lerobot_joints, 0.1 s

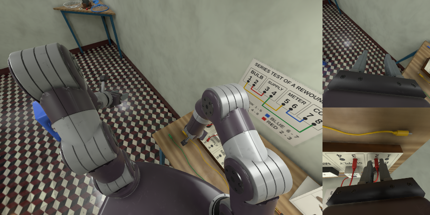R joints -33 32 29 113 69 -31 -13, 431 -79 66, 50 -25 -83, 43 90 -2, 21. L joints 47 7 20 131 114 40 27, 416 377 248, 80 -1 -61, -1 -100 0, 50. Torso joints 713. Base. Camera 14 24 781, 58 18 -80, 31 -95 0
{"right_j1.pos": -32.5, "right_j2.pos": 32.2, "right_j3.pos": 28.6, "right_j4.pos": 112.5, "right_j5.pos": 68.5, "right_j6.pos": -30.8, "right_j7.pos": -12.7, "right_grip.pos": 22, "left_j1.pos": 47.0, "left_j2.pos": 6.8, "left_j3.pos": 19.7, "left_j4.pos": 130.5, "left_j5.pos": 113.9, "left_j6.pos": 40.0, "left_j7.pos": 26.7, "left_grip.pos": 53, "t1.pos": 712.9, "forward.pos": 0.0, "left.pos": 0.0, "turn_left.pos": 0.0}

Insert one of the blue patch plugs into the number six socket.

{"right_j1.pos": -35.2, "right_j2.pos": 26.1, "right_j3.pos": 23.8, "right_j4.pos": 119.5, "right_j5.pos": 77.2, "right_j6.pos": -30.3, "right_j7.pos": -18.5, "right_grip.pos": 27, "left_j1.pos": 47.1, "left_j2.pos": 6.7, "left_j3.pos": 19.8, "left_j4.pos": 130.6, "left_j5.pos": 113.9, "left_j6.pos": 40.0, "left_j7.pos": 26.6, "left_grip.pos": 53, "t1.pos": 713.2, "forward.pos": 0.0, "left.pos": 0.0, "turn_left.pos": 0.0}
